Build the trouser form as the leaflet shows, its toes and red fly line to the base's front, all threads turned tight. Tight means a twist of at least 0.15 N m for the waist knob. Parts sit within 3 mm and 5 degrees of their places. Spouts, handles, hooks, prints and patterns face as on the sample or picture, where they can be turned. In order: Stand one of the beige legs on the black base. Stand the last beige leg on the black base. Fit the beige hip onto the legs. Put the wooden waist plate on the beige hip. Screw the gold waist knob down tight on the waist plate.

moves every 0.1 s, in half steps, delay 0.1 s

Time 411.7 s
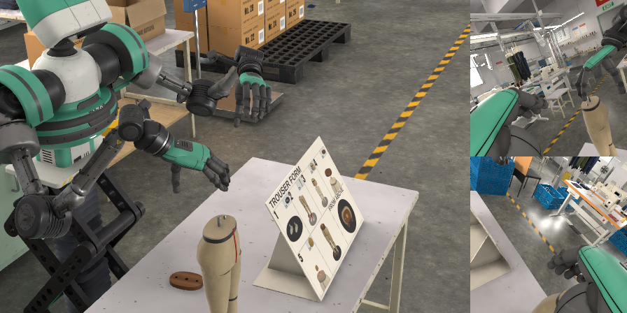C527 R474675564509599515598489514088t515495624i521598626m504598626r488599622l473595607e388690557 L499662618482578440473554580096t515512623i521394624m504394625r487393622l472396602e468689724

R474550556482466498500
R472570556482466494500
R472584556483466492500
R473590554483466492500
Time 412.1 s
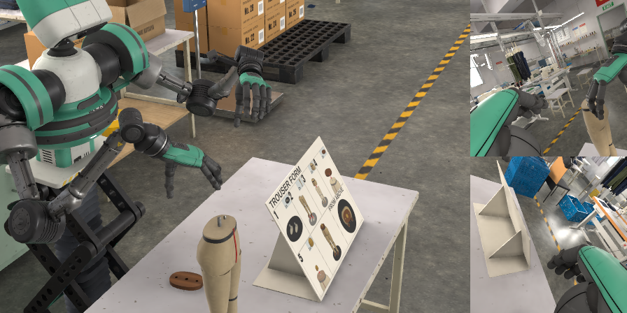C527 R468687575508600503592491539088t515495624i521598626m504598626r488599622l473595607e379697560 L499662618482578440473554580096t515512623i521394624m504394625r487393622l472396602e468689724

R473592554483466492500
R470592555483466492500
R470592555483466492500
R473592554483466492500
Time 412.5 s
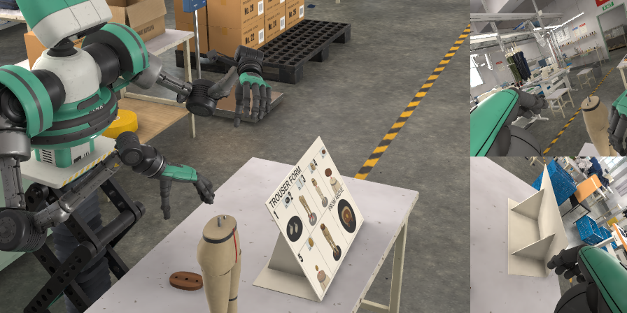C527 R462706586514599493579493561088t515495624i521598626m504598626r488599622l473595607e366704564 L499662618482578440473554580096t515512623i521394624m504394625r487393622l472396602e468689724

R472594556485466492500
R470594555485466490500e445516523
R470592555485466488500e443514522
R471592553487466487500e448510521
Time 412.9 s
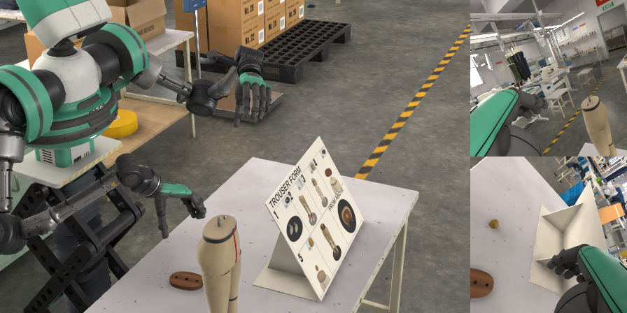C527 R457725597523596487561496579088t515495624i521598626m504598626r488599622l473595607e355707568 L499662618482578440473554580096t515512623i521394624m504394625r487393622l472396602e468689724

R471594551487466487500
R473596550489466485500
R482598540491472487500
R493596527493480491500
